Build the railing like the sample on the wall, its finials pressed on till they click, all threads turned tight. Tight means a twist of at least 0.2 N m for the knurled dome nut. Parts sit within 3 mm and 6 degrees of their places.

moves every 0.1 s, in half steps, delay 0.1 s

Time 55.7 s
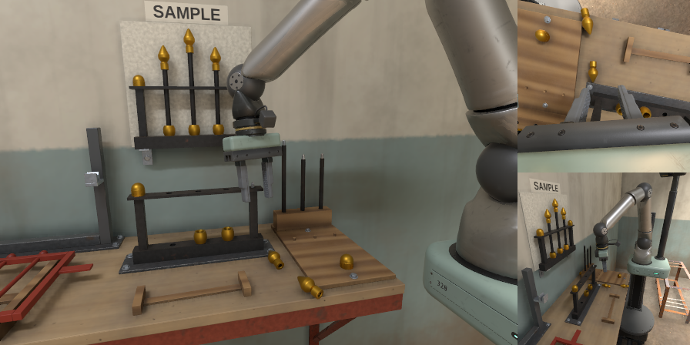C511 R504546395510599488414503450042e567437370

R600534493492482497500
R600534493495484498500
R600538491494486496500
R593544492494486496500
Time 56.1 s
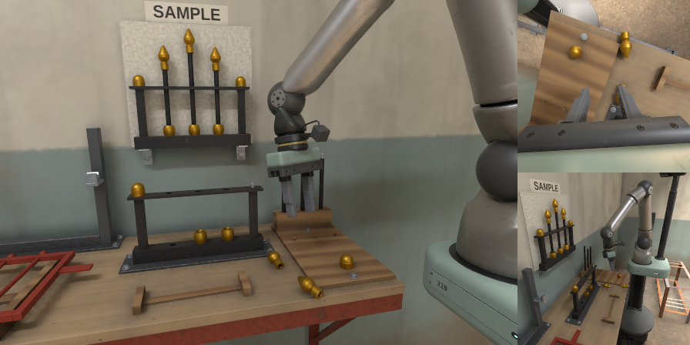C511 R527554393513598485421501439042e577433371

R580546492495488498500
R553548491496492500500
R527544492497494499500
R509528496
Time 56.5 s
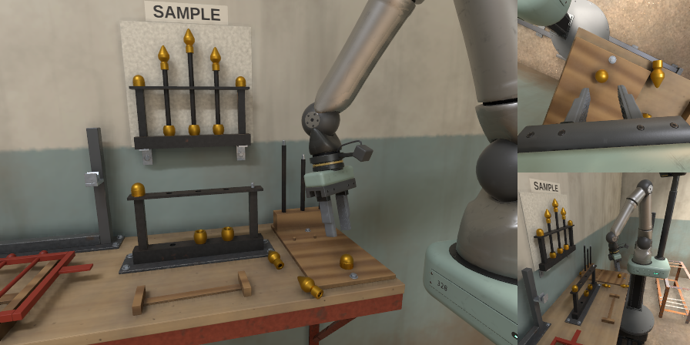C511 R542564391515597482426499432042e575434373

hold
R500500500
hold
R499504498
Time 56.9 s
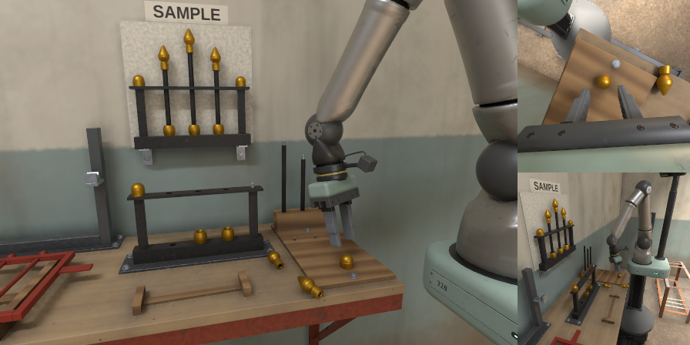C511 R542567391516597482427499432042e574434373

R502526495
R507546490
R507546490
R507536492
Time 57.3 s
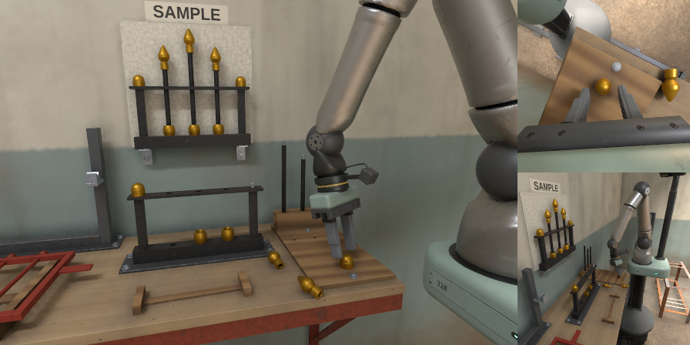C511 R543575389516597482427500432042e567437375

R505522496
R502510499500502500460
R500502500500502500460
R500500500500500500473
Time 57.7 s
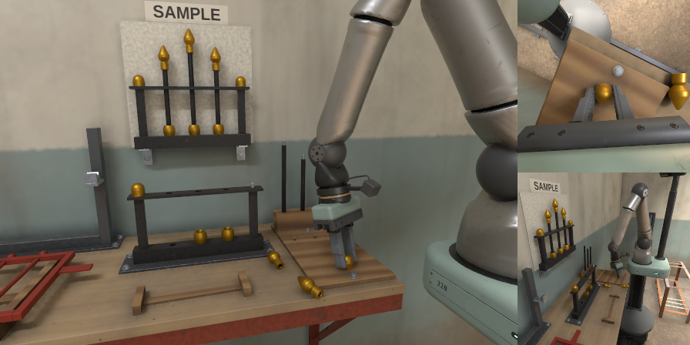C511 R544578388516597482426500432026e564438376

hold
R500498500
R500488500
R498474501500498500500
R493450503500490500500
